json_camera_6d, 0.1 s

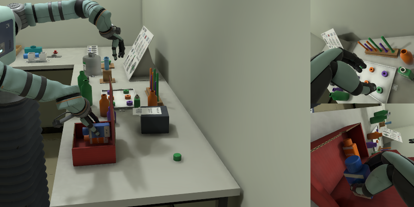R -196 92 1223, 49 78 38, -15 -35 92, 23, tips 13 21 104, 18 56 105, 3 57 105. L -158 -203 1555, 5 94 33, -40 32 -86, 37, tips 13 -14 105, 18 -64 105, 3 -64 105. Base. Camera 1383, 0 -94 -34
{"right": {"position": [-0.196, 0.092, 1.223], "rotation": [-0.858, 0.512, 0.054, -0.153, -0.355, 0.922], "gripper": 0.023, "thumb": [0.013, 0.021, 0.104], "index": [0.018, 0.056, 0.105], "middle": [0.003, 0.057, 0.105]}, "left": {"position": [-0.158, -0.203, 1.555], "rotation": [0.917, 0.093, -0.389, -0.397, 0.321, -0.860], "gripper": 0.037, "thumb": [0.013, -0.014, 0.105], "index": [0.018, -0.064, 0.105], "middle": [0.003, -0.064, 0.105]}, "base": [0.000, 0.000, 0.000]}

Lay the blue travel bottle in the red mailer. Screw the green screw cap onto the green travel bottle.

{"right": {"position": [-0.196, 0.092, 1.223], "rotation": [-0.858, 0.511, 0.055, -0.152, -0.354, 0.923], "gripper": 0.008, "thumb": [0.014, 0.042, 0.098], "index": [0.017, 0.041, 0.101], "middle": [0.004, 0.051, 0.103]}, "left": {"position": [-0.158, -0.203, 1.555], "rotation": [0.917, 0.093, -0.389, -0.397, 0.322, -0.859], "gripper": 0.037, "thumb": [0.014, -0.013, 0.105], "index": [0.018, -0.064, 0.105], "middle": [0.003, -0.064, 0.105]}, "base": [0.000, 0.000, 0.000]}
